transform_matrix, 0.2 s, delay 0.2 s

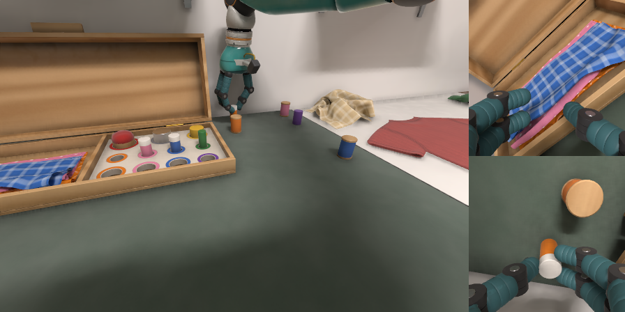R 687 -261 50, 13 1 -99, -15 99 -1, 12, tips 0 -14 146, 12 15 146, -12 15 147. L 485 243 84, 88 -10 -47, -41 -66 -63, 29, tips 0 24 145, 12 -23 147, -12 -23 147. Base. Head -24 30. Camera 183 -37 209, 79 -35 -50, -41 -91 0
right matrix: -0.980 -0.149 0.133 0.687 -0.149 0.989 0.008 -0.261 -0.133 -0.012 -0.991 0.050; gripper: 0.012; thumb: 0.000 -0.014 0.146; index: 0.012 0.015 0.146; middle: -0.012 0.015 0.147
left matrix: 0.249 -0.407 0.879 0.485 -0.743 -0.662 -0.096 0.243 0.621 -0.629 -0.468 0.084; gripper: 0.029; thumb: 0.000 0.024 0.145; index: 0.012 -0.023 0.147; middle: -0.012 -0.023 0.147
base: 0.000 0.000 0.000
head: -0.418 0.524

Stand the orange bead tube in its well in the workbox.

right matrix: -0.978 -0.163 0.132 0.668 -0.163 0.987 0.010 -0.270 -0.132 -0.012 -0.991 0.077; gripper: 0.000; thumb: 0.000 -0.009 0.144; index: 0.012 0.011 0.145; middle: -0.012 0.009 0.145
left matrix: 0.249 -0.407 0.879 0.485 -0.743 -0.662 -0.096 0.243 0.621 -0.629 -0.467 0.084; gripper: 0.030; index: 0.012 -0.024 0.147; middle: -0.012 -0.023 0.146
